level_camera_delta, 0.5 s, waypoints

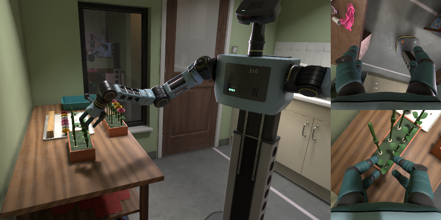R -357 392 1020, -51 82 27, 47 0 88, 28, tips 19 -22 131, 19 22 131, -19 22 131, -19 -22 131. L 464 160 434, 0 100 0, -72 0 70, 112, tips 19 66 131, 19 -66 131, -19 -66 131, -19 66 131. Base. Camera 578, 1 29 96, 100 -3 0

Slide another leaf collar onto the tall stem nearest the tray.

R539470511500431499501t500500500i500500500m500500500r500500500 L500500501500500500500
